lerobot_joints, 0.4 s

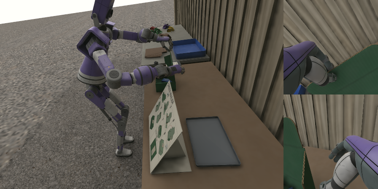R joints 60 53 -47 88 106 -29 -5, 580 -174 970, 11 69 -72, 94 17 31, 60, tips 15 9 124, 21 84 125, 4 84 125, -13 85 122. L joints 88 26 -67 115 16 -93 69, 561 20 1081, 39 0 -92, -92 1 -39, 0, tips 15 -40 124, 21 -53 125, 4 -54 125, -12 -54 122. Torso joints 470. Base. Camera 453 -1324 1532, -11 84 -53, 99 4 -13
{"right_j1.pos": 60.0, "right_j2.pos": 53.5, "right_j3.pos": -46.8, "right_j4.pos": 88.3, "right_j5.pos": 105.5, "right_j6.pos": -28.8, "right_j7.pos": -5.0, "right_grip.pos": 62, "right_thumb_x.pos": 15.0, "right_thumb_y.pos": 9.4, "right_thumb_z.pos": 124.2, "right_index_x.pos": 21.0, "right_index_y.pos": 84.3, "right_index_z.pos": 125.2, "right_middle_x.pos": 3.8, "right_middle_y.pos": 84.4, "right_middle_z.pos": 125.2, "right_ring_x.pos": -12.7, "right_ring_y.pos": 84.9, "right_ring_z.pos": 121.5, "left_j1.pos": 87.7, "left_j2.pos": 25.8, "left_j3.pos": -67.2, "left_j4.pos": 114.8, "left_j5.pos": 16.3, "left_j6.pos": -92.7, "left_j7.pos": 69.2, "left_grip.pos": 0, "left_thumb_x.pos": 15.3, "left_thumb_y.pos": -40.0, "left_thumb_z.pos": 124.2, "left_index_x.pos": 21.0, "left_index_y.pos": -53.0, "left_index_z.pos": 125.4, "left_middle_x.pos": 4.4, "left_middle_y.pos": -53.8, "left_middle_z.pos": 124.7, "left_ring_x.pos": -12.3, "left_ring_y.pos": -54.3, "left_ring_z.pos": 121.7, "t1.pos": 470.4, "forward.pos": 0.0, "left.pos": 0.0, "turn_left.pos": 0.0}

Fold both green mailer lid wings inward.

{"right_j1.pos": 60.1, "right_j2.pos": 53.3, "right_j3.pos": -46.8, "right_j4.pos": 88.0, "right_j5.pos": 105.6, "right_j6.pos": -28.9, "right_j7.pos": -5.2, "right_grip.pos": 63, "right_thumb_x.pos": 15.3, "right_thumb_y.pos": 9.9, "right_thumb_z.pos": 124.2, "right_index_x.pos": 21.0, "right_index_y.pos": 84.4, "right_index_z.pos": 125.2, "right_middle_x.pos": 3.8, "right_middle_y.pos": 84.6, "right_middle_z.pos": 125.2, "right_ring_x.pos": -12.6, "right_ring_y.pos": 84.4, "right_ring_z.pos": 121.5, "left_j1.pos": 79.0, "left_j2.pos": 29.6, "left_j3.pos": -81.0, "left_j4.pos": 125.6, "left_j5.pos": -20.0, "left_j6.pos": -92.5, "left_j7.pos": 80.6, "left_grip.pos": 0, "left_thumb_x.pos": 17.2, "left_thumb_y.pos": -55.4, "left_thumb_z.pos": 118.1, "left_index_x.pos": 20.2, "left_index_y.pos": -42.9, "left_index_z.pos": 121.3, "left_middle_x.pos": 4.4, "left_middle_y.pos": -49.1, "left_middle_z.pos": 122.8, "left_ring_x.pos": -12.4, "left_ring_y.pos": -49.8, "left_ring_z.pos": 119.9, "t1.pos": 470.6, "forward.pos": -0.1, "left.pos": 0.1, "turn_left.pos": 0.0}
